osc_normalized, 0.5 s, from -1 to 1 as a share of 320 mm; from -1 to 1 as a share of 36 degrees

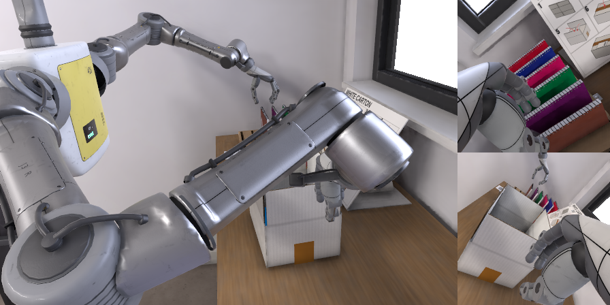R 618 -298 1023, 4 26 -97, 15 95 26, 29, tips 15 28 134, 25 74 135, 7 74 136, -11 74 131. L 642 551 1013, -3 0 -100, -100 3 3, 46, tips 13 -20 134, 25 -82 135, 6 -82 135, -12 -82 132. Base. Camera 429 -822 1365, 3 92 -38, 99 -7 -9

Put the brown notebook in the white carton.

[0.000, 0.000, 0.000, 0.000, 0.000, 0.000, 0.43, 0.000, 0.000, 0.000, 0.000, 0.000, 0.000, 0.000, 0.000, 0.000, 0.000, 0.000, 0.000, 0.001, -0.001, -0.115, 0.000, 0.000, 0.000, 0.34, 0.006, -0.021, 0.000, 0.000, 0.022, 0.000, 0.000, 0.024, 0.000, -0.002, 0.032, 0.001, 0.000, 0.000, 0.000]
